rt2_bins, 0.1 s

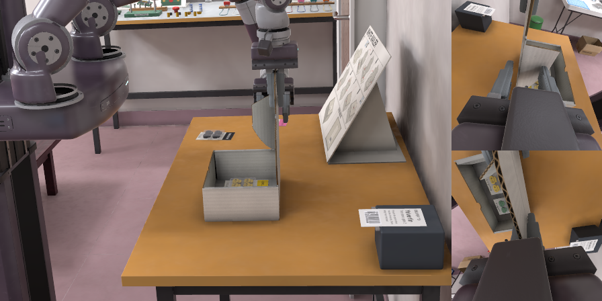R 490 1 225, 1 0 -100, 100 1 1, 6. L 476 104 161, 0 -94 -33, -100 0 0, 47. Base. Camera 550 -1542 652, -11 94 -33, 99 9 -5

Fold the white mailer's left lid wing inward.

0 128 128 128 128 128 128 254 130 121 128 130 129 126 177 128 128 128
